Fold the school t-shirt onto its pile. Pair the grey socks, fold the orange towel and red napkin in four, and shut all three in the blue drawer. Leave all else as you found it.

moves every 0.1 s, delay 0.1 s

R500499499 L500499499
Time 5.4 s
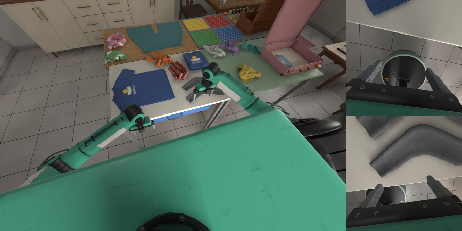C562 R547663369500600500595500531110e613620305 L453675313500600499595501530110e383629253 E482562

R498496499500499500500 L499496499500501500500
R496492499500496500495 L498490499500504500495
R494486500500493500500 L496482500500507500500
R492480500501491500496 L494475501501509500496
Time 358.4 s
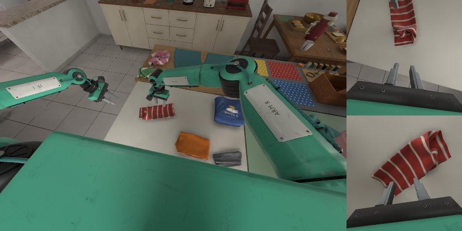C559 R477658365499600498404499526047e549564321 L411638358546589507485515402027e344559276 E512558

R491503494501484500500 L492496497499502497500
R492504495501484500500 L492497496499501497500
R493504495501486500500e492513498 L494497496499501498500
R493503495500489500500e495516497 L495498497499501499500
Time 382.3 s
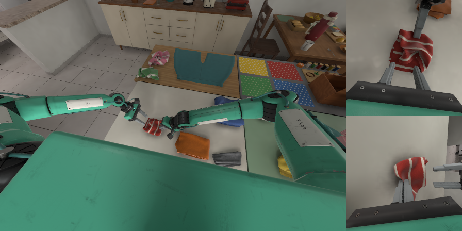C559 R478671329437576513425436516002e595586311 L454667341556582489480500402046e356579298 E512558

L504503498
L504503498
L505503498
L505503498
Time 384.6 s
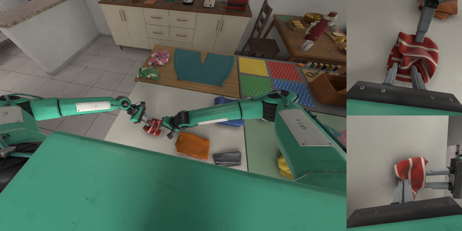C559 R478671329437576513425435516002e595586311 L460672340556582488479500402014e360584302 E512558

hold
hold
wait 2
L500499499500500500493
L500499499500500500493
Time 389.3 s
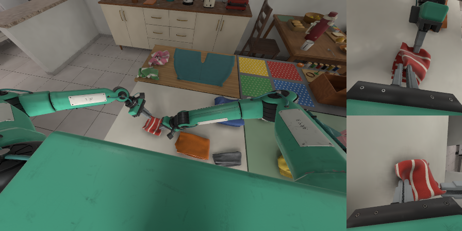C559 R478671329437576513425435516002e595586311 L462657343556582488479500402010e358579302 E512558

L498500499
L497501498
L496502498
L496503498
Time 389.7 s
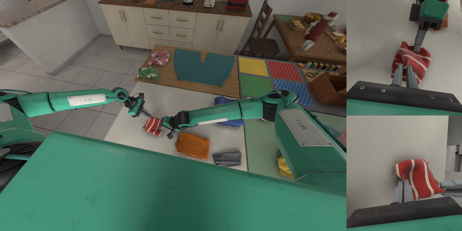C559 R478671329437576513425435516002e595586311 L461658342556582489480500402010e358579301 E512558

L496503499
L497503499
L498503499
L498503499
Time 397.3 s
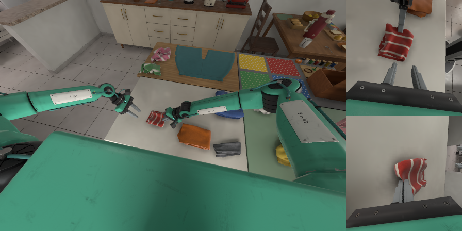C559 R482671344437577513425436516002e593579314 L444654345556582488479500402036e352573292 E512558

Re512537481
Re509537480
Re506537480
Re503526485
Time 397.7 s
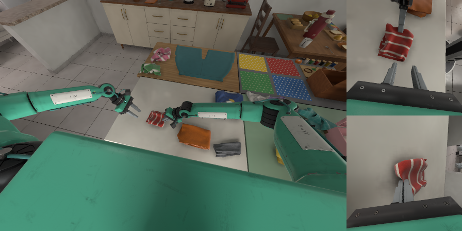C559 R482671344437577513425436516002e599599304 L444654345556582488479500402036e351573292 E512558

R501499499
hold
hold
hold
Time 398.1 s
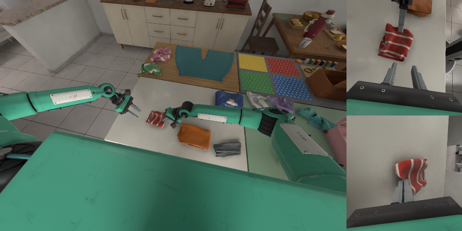C559 R482671344437576513425435516002e599602302 L444654345556582488479500402036e351573292 E512558

R501499499
R501499500
R501499501 B499500500
R501499501 B497500500
R501499502 B496500500
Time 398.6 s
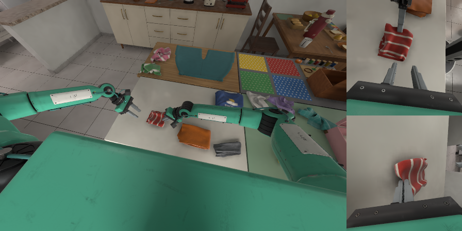C559 R482671344437576513425435516002e599602302 L444654345556582488479500402036e351572292 E512558

R502498503 B495500500
R502498505 B494501500
R503499506 B493501500
R502499507 B492500500
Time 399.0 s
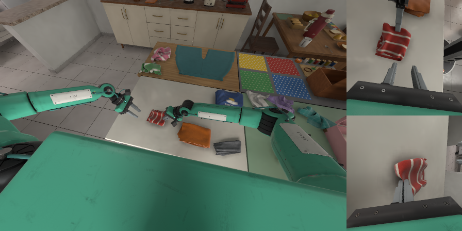C559 R483671347437576513425435516002e599601302 L444654345556582488479500402036e351573292 E512558

R503499508 B491500500
R504499508 B490501500
R503499509 B489501500
R503499510 B488500500
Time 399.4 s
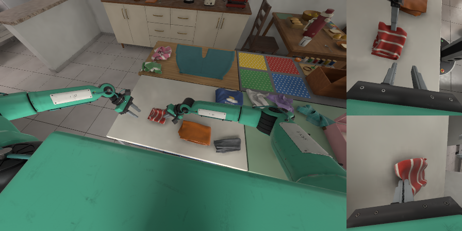C559 R484671351437576513425435515002e598601303 L444654345556582488479500402036e351572292 E512558

R504499512 B487500500
R505499512 B487501501
R505499512 B486501501
R504499513 B485501500
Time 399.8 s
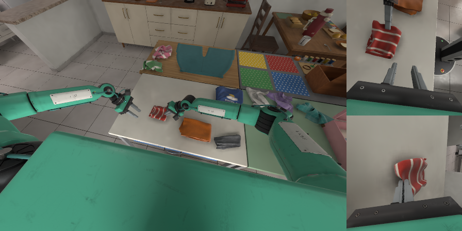C559 R485671357437576513425435516002e597601304 L444654345556582488479500402036e351573292 E512558

R504499514 B485501500
R504499514 B485500500
R505499514 B484500500
R506499515 B483501500
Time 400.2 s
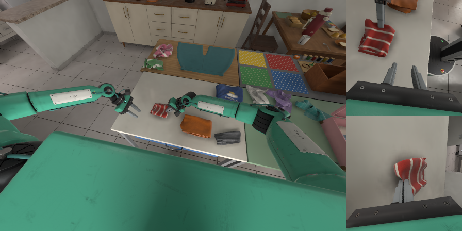C559 R487671363437576513425435515002e595601305 L444654345556582488479500402036e352572293 E512558

R505498515 B483501500
R504498515 B483501500
R505499515 B484501500
R505499515 B484501500
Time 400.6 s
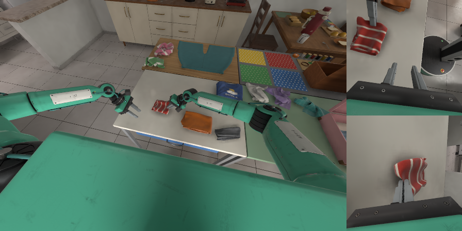C559 R489671371437576513425435515002e592601306 L444654345556582488479500402036e352573293 E512558

R505499516 B483501500
R505499515 B483501500
R504498514 B484500500
R505499514 B484500501
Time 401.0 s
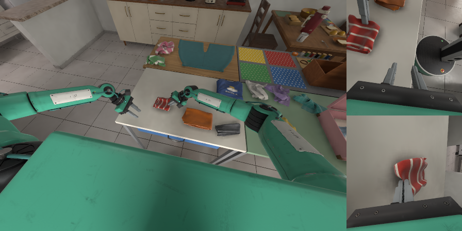C559 R491671379437576513425435515002e588602307 L444654345556582488479500402036e352572292 E512558

R506499514 B484501501
R504499513 B485501500
R503499513 B486501500
R504499513 B486501500
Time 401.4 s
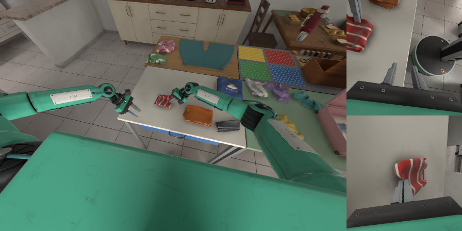C559 R492671384437576513425435515002e585602308 L444654345556582488479500402036e352573293 E512558

R504498512 B487500500
R505498511 B488500500
R504499510 B488501500
R503499509 B489501500
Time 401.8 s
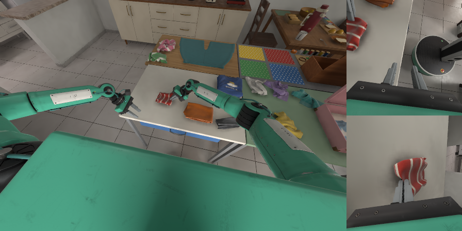C559 R494671391437576513425435515002e578601309 L444654345556582488479500402036e351572292 E512558

R503499508 B490500500
R503499507 B491500500
R503499506 B492501500
R503498505 B494501500
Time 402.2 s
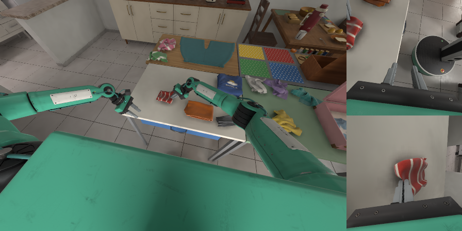C559 R495671394437576513425435515002e575601310 L444654345556582488479500402036e351573292 E512558

R501498504 B495500500
R502499504 B495500500
R502499502 B496500500
R502498500
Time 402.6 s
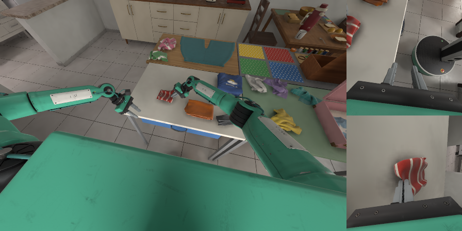C559 R495671396437576513425435515002e573600310 L444654345556582488479500402036e352573292 E512558

B499500500
hold
hold
L502499498
L507501496502501498500
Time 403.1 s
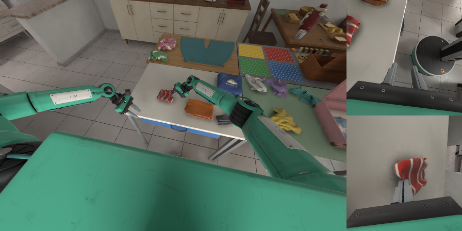C559 R495671397437576513425435515002e572600310 L444654345556582488479500402036e352573292 E512558

L513503494504502495500
L516504493505502494500
L518504492506502493500
L519504491506503493500
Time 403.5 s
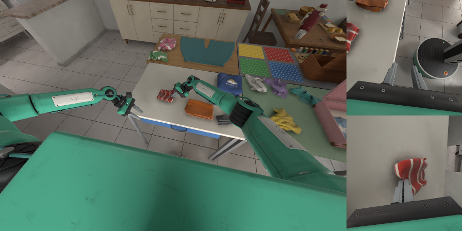C559 R496671397437576513425435515002e572600310 L450656343561578491477507403036e352575292 E512558

L520504491506502493500
L521504490507502493500
L521504490508502492500
L522505489508501492500
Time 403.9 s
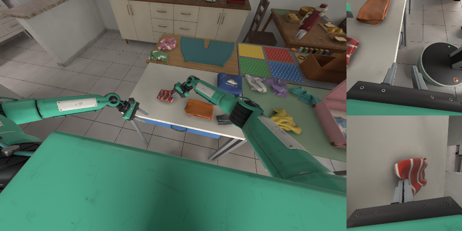C559 R496671397437576513425435515002e572600310 L458658340568573495475518405036e352577292 E512558

L523505489508501492500
L523504490509500492500
L523504490509500492500
L523504489509500493500
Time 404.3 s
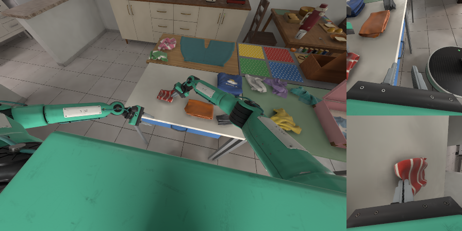C559 R495671397437576513425435515002e572600310 L468661335578563504477535409036e354584292 E512558

L523505489510499493500
L523505490510498493500
L523505491510497494500
L522505491511496494500e511509512
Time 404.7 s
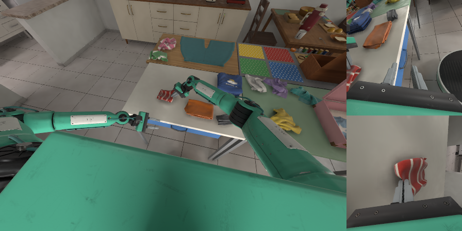C559 R495671397437576513425435515002e572600310 L478663331584553514483550415036e357591293 E512558

L522504491511497494500e513506518
L521505493510496495500e516507520
L519507495510494497500e517511517
L518506495510494498500e517515512
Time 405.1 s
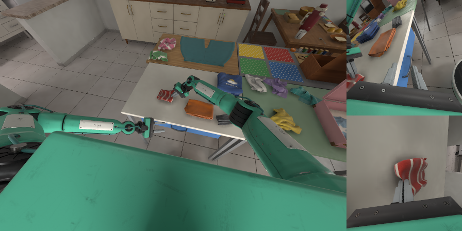C559 R495671397437576513425435515002e572600310 L486666329586544525491562422036e362592299 E512558

L516507495510494499500
L515508497510493499500
L514509498509492500500
L513509499509492501500
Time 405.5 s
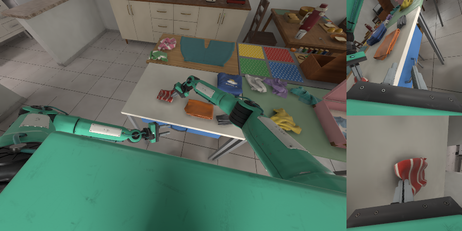C559 R495671397437576513425435515002e572600310 L494670327584536542501575434036e370602303 E512558

L512509500508492502500
L511509501507492503500
L510510501507492504500
L508511501507492505500e519517503
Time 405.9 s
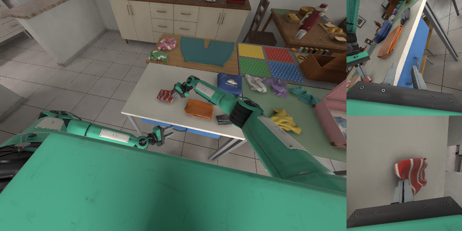C559 R495671397437576513425435515002e572600310 L498674328578533554505582443036e376609303 E512558

L507511501506492506500e519516503
L507511501505492506500e518516501
L506511500505492506500
L504511501504492507500
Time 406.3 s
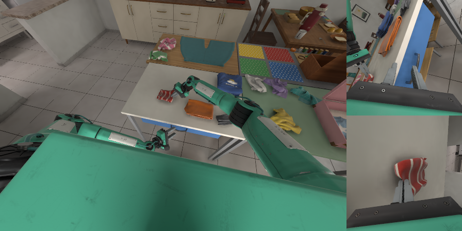C559 R495671397437576513425435515002e572600310 L502679329568533566505587451036e384617304 E512558

L504511501503493508500
L504510500503493508500
L503510499502493508500
L502509499502494508500
